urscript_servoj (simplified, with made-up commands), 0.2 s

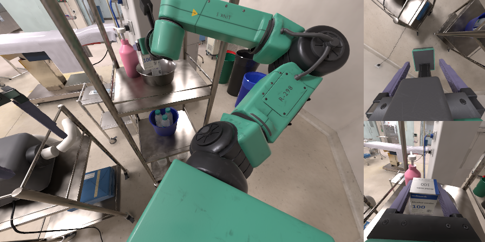R joints 51 125 -27 123 -118 54 64, 445 -463 156, 80 -54 -28, -56 -83 0, 59. L joints 127 12 -86 88 127 -101 82, 389 -42 100, 0 0 -100, 0 -100 0, 80. Torso joints 722. Camera 89 -72 311, 30 -59 -75, -89 -46 0
right: servoj([0.8833, 2.1825, -0.4791, 2.1550, -2.0542, 0.9374, 1.1254])
right: rq_move(67)
left: servoj([2.2248, 0.2055, -1.5034, 1.5431, 2.2160, -1.7656, 1.4272])
left: rq_move(0)
set_torso([0.722])

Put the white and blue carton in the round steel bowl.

right: servoj([0.8626, 2.1889, -0.4904, 2.1231, -2.1067, 1.0011, 1.1803])
right: rq_move(76)
left: servoj([2.2233, 0.2047, -1.5043, 1.5400, 2.2150, -1.7662, 1.4247])
